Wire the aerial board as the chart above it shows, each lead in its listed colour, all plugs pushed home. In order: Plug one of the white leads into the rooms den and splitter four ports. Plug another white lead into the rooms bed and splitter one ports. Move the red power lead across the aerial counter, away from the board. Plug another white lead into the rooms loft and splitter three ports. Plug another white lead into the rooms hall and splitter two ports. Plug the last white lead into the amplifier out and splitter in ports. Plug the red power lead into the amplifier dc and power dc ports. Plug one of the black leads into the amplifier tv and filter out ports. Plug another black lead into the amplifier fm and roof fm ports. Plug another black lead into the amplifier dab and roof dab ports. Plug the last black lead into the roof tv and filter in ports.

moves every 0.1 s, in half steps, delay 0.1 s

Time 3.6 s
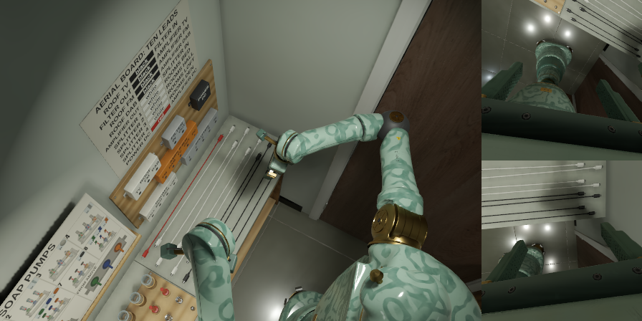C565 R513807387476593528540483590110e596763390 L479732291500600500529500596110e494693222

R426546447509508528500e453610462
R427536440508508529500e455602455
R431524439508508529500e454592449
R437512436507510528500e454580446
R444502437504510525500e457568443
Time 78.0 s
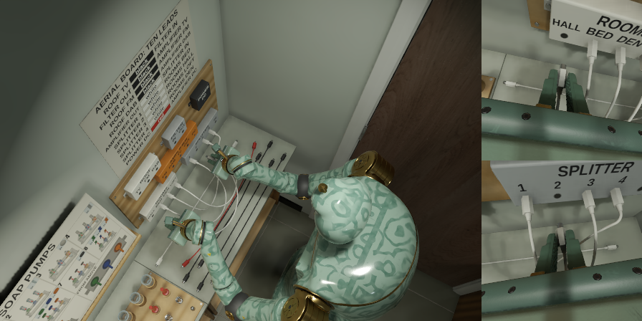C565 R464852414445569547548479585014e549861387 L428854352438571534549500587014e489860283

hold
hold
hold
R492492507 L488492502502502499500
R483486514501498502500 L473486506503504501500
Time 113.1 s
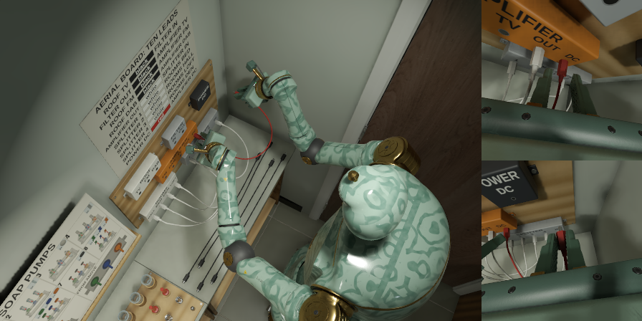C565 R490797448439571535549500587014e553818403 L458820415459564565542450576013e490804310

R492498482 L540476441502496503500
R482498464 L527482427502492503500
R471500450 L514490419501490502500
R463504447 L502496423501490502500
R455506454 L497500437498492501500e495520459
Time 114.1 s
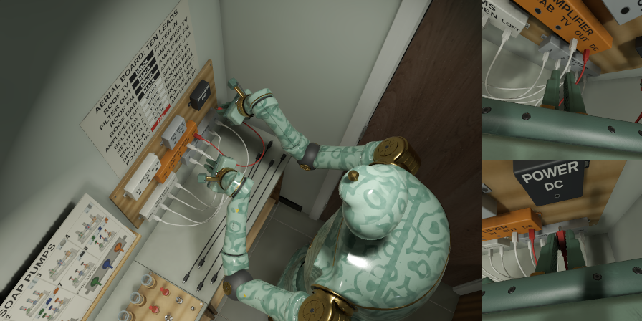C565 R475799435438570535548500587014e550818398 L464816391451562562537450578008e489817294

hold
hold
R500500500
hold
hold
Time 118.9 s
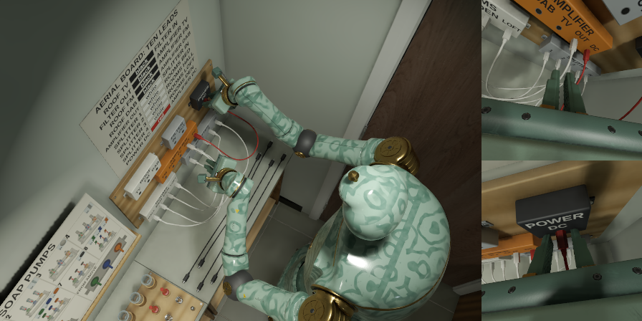C565 R464797442439572533548500587028e546808405 L463816391451562562537450579008e489817294

hold
R503496498 L501500497
R514486492 L496500489498498501500
R526476485 L487500477495498503500
R534472483502500499500 L483500466492496502500
R542472485505500497481 L478500457490496503500
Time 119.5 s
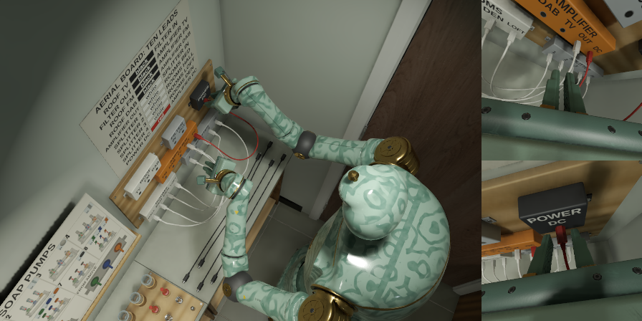C565 R468794440439572533548500588028e545809403 L462816388450563560536453580008e489817292

R549478493510502494500 L466502441487494505500
R550486499515502494500 L457504425483492507500e481498458
R552496507517504493500 L453506414479492507500
R551504512516508491500 L451504410479492507500
R544512516513512490500 L451504410479492507500
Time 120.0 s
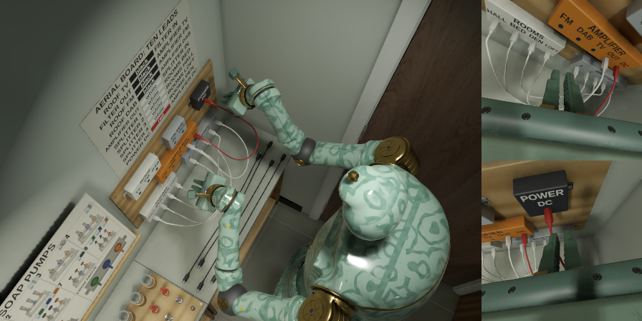C565 R482790440444570543550487586008e547814399 L451817368443568546534468588008e484817280

R536516519511514491500 L450504411477492508500
R532522521511516491500 L449502410476490507500e482488448
R530522520509518492500 L449502410478490506500
R530524520508518493500e526516513 L451502410479492507500
R529522518509518495500 L456502419481492506500
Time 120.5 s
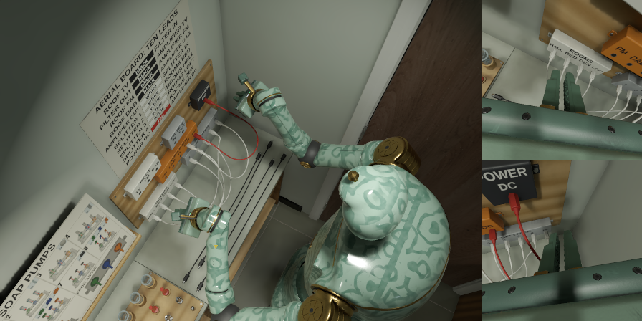C565 R491796445457569558561475576008e553819401 L437818343435571528528489595008e481815265

R523518517507514496500 L466502436485494506500
R516512512504508495500 L476502454489496504500
R509506504502504496500 L486500476
L496500493498498501500
hold
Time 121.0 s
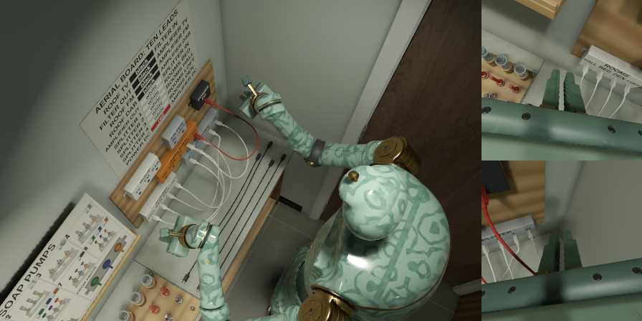C565 R495799448465568565566469568008e556821402 L430818330432571518525500597008e480813258

hold
hold
hold
B498503500
B494510500
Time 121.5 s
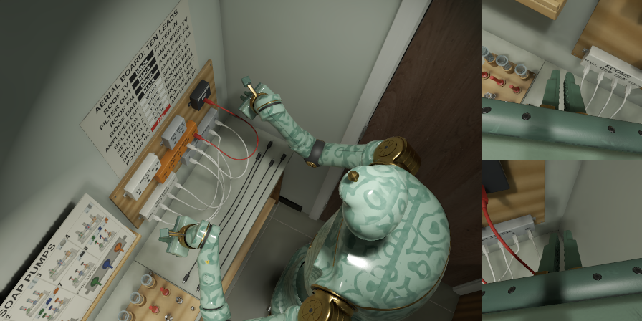C565 R495799448465568565566469568008e556821402 L430818330431571517524500597008e480813258

B490518500
B489521500
B491516500
B495508500
L503498510
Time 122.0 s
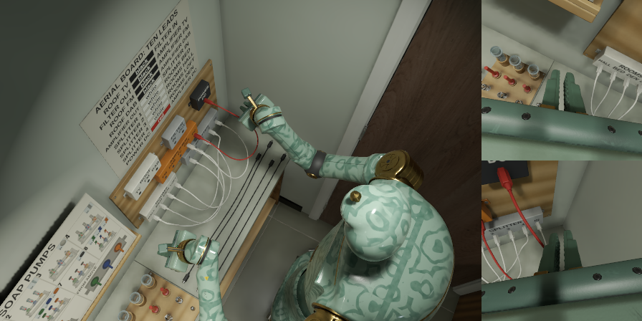C565 R495799437465568565566469568008e556821392 L430818320431571517524500597008e480813248

hold
R500498500
hold
hold
hold
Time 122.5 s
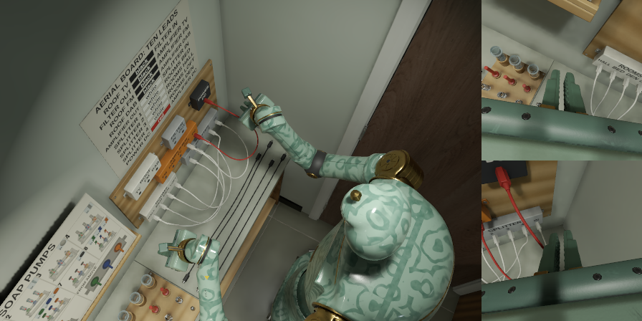C565 R495799438465568565566469568008e556821392 L430818320431571517524500597008e480813248

R508516502498504504500 L507512501500494500500
R517536502496510509500 L515526498502488499500
R527558507495516515500 L523542501503482501500
R534576511491520517500 L531554501503476501500
R538586510489524520500e580544498 L536562503503472501500
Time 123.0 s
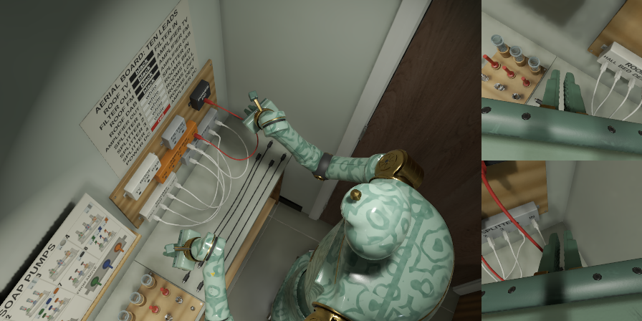C565 R501812440466567565576479562008e566828392 L435827321430571509511498599008e485819251

R540590509490524522500e587540499 L535564501503470501500
R542590509491524521500e586534493 L535566501503470501500
R540590509489524520500e580528487 L537566500503470501500
R540590509489524520500e576524484 L538566502503470501500
R540590509491524521500e573520484 L538566502504472500500
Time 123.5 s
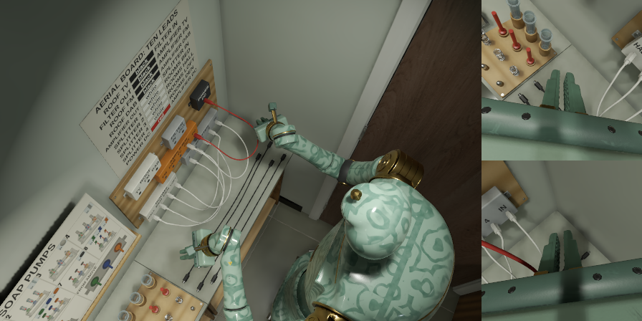C565 R512837443467567567591502542008e589837390 L445846321429570490482496598008e497830259

R540590509491524521500e568516482 L538564502504472500500
R542590509489524520520e562510479 L537564500503470501520
R542590509489524520500e556508477 L538566502503470501500
R538588510490524519500e545506479 L536566503503472501500
R528580509493524511500e516506479 L525560504502472499500
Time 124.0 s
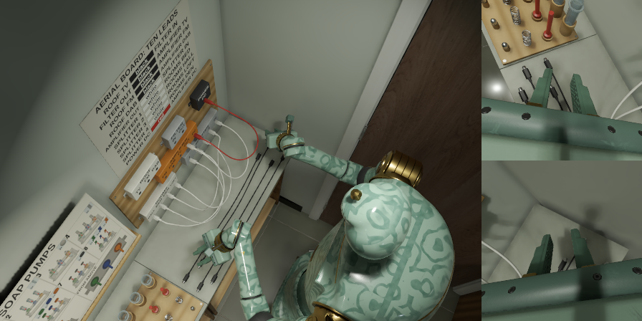C565 R523862446470567567595524519028e605840384 L455865321434570473455493589028e509836267

R516568507496524500500e486506480 L515552505501474497500
R502552508498520492500 L503544505498478497500
R495538507498516485500 L496536505496482498500
R491530505499516482500 L492528507496484498500e507492540
R490524503501514481500 L491524508498486497500e504488539
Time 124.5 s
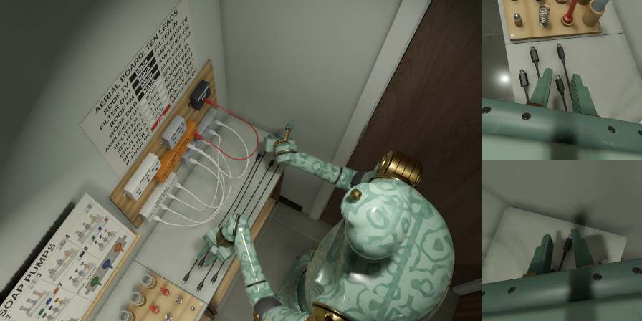C565 R523877448489571570599516499028e596841380 L456876323443570458437496578028e512835278

R489522504501514481500 L491524508497488495500
R489522504500514484500 L490524506497488495500
R490518503500512484500 L490520506498488497500
R493512504500508488500 L493514504499490498500
R497506502500504496500
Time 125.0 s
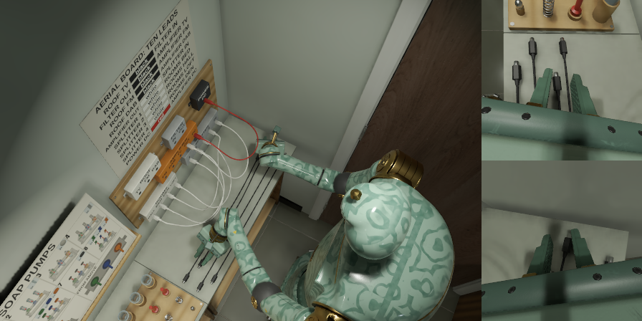C565 R521883450508571570599501488028e582839380 L453883324451571449429500570028e510830288

R499502498499502498500 L501500502
hold
R502498499 L500500500
hold
R502502499 L501502497500500500497
R503510501 L502512496
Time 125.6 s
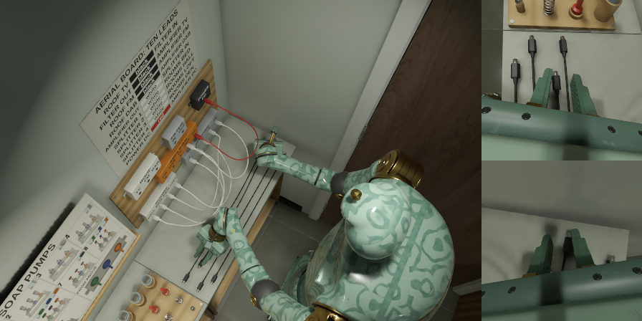C565 R521883450509571570599500487028e581839380 L453883324451571450428500570028e510829288

R505518501 L502524496
R505522501 L502528496
R504524500 L502528496
R502524499 L502526496500500500500
R502520499 L502520499
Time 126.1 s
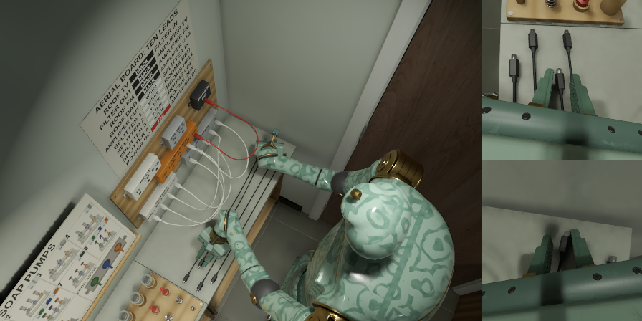C565 R522889450509571570599500487028e581838381 L454890323451571449428500570025e510829289

R500512500 L500512500
L502504499
L503500498
hold
R502502499 L502502499
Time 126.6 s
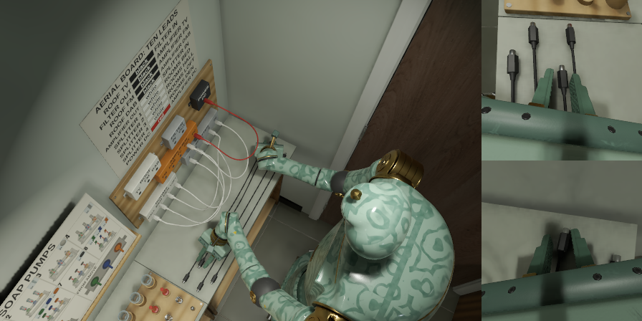C565 R521891450509571570599500487028e581838381 L454892323451571449428500570025e510829289

R500504500
R500506500 L500506500
R500508500 L500510500
R500506500 L502508499
hold
